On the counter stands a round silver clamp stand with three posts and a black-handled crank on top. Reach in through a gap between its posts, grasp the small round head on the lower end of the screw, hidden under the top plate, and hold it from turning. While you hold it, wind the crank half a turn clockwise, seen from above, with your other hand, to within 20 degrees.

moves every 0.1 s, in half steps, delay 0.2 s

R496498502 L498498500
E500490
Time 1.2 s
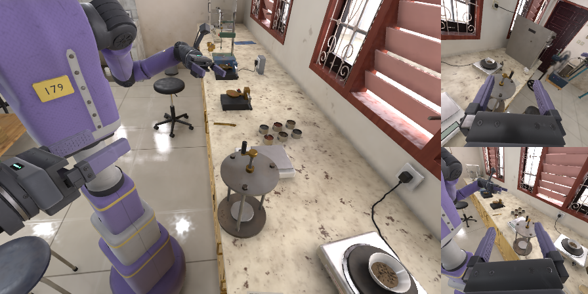C541 R463546302548507587586480454068e392564282 L498560398560507420424476440068e417576429

L496500502 E501464
R498500500 L496500502 E502431
E502404
E502392
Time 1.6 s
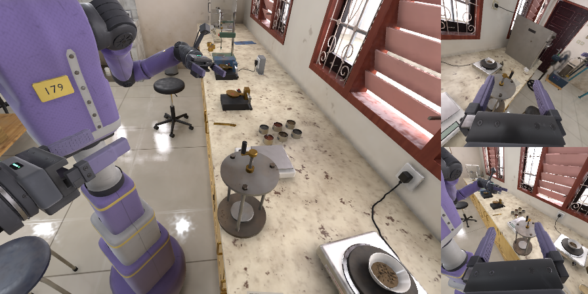C541 R463546303548507587586480454068e392564282 L498560398560507420424476440068e417576429

E502400
E502427
hold
hold
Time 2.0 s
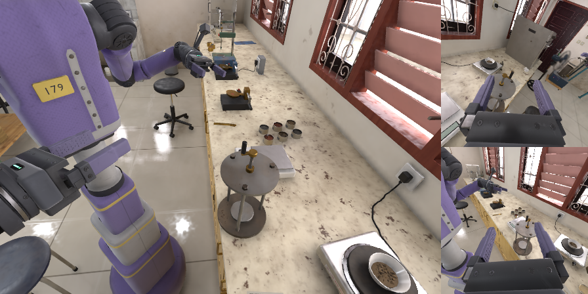C541 R463546302548507587586480454068e392564282 L498560398560507420424476440068e417576429

hold
hold
hold
hold
hold
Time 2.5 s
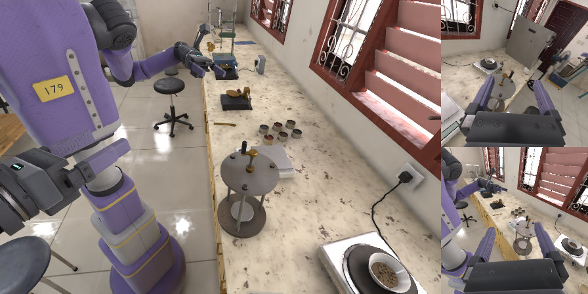C541 R463546302548507587586480454068e392564282 L498560398560507420424476440068e417576429

R496500502
R496506502e502506500 L498506500e502506500
R496512500e502514500 L498514500e502516500
R498520500e502522498 L496520502e502522500
R498526502e502528498 L496526502e502528502
R496532502e502534498 L498532500e502534500
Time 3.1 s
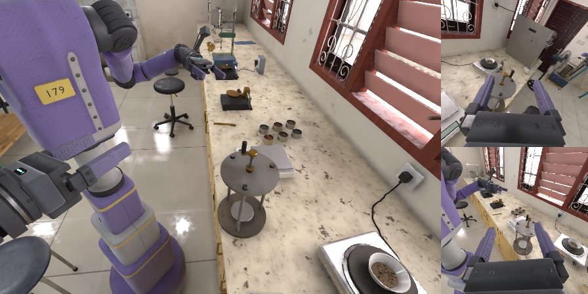C541 R463548302548507587586480454068e392565282 L498563398560507420424476440068e417577429

R496540500e502538500 L498538500e502538498
R498546500e500542500 L496546500e500540496
R498548502e500544500 L496550500e500544496
R496546502e502544500 L498544502e502544498
